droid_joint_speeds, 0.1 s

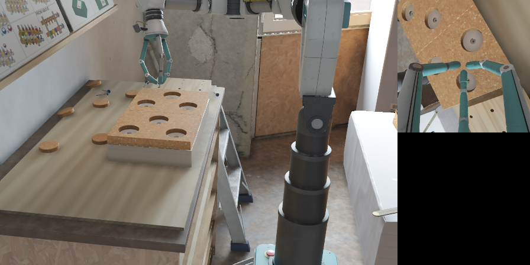R joints 72 52 -68 90 -77 89 -80, 507 -147 146, -15 42 -89, 41 -80 -45, 11, tips 0 -14 197, 10 6 197, -9 5 197. Torso joints 384. Base. Camera 170 1370 690, 12 -90 -43, -99 -14 1

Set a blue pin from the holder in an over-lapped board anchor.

[0.13, 0.11, -0.14, -0.07, -0.57, 0.18, -0.27, 0.87, 0.000, -0.122, 0.048, 0.152, 0.086, 0.068, -0.159, 0.089, 0.073, 0.000, 0.000, 0.000, 0.00]
